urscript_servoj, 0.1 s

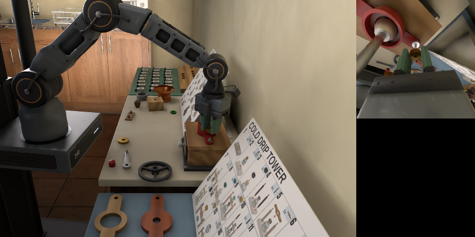R joints -1 39 81 0 60 -54, 595 12 142, 1 0 -100, 83 -56 1, 26. Torso joints 442. Base. Camera 574 -840 547, -9 91 -41, 99 11 3
servoj([-0.0246, 0.6809, 1.4141, -0.0057, 1.0414, -0.9474])
rq_move(185)
set_torso([0.442])
set_base([0.000, 0.000, 0.0000])

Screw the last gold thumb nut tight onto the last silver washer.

servoj([-0.0247, 0.6960, 1.4196, -0.0058, 1.0216, -0.9472])
rq_move(254)
